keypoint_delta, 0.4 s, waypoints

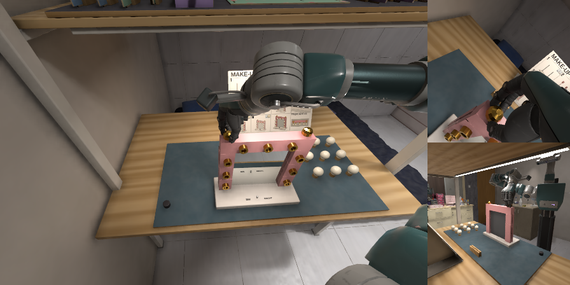R 40 306 337, 0 100 0, -34 0 94, 19, tips 14 31 124, 24 65 126, 7 64 126, -10 40 65, -22 39 59. Base. Head -17 45. Camera 593, 0 71 71, 100 0 0

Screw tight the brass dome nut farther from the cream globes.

R498500500475500518525500482t503525489i497482494m499486494r500500496l501501497 B500500500
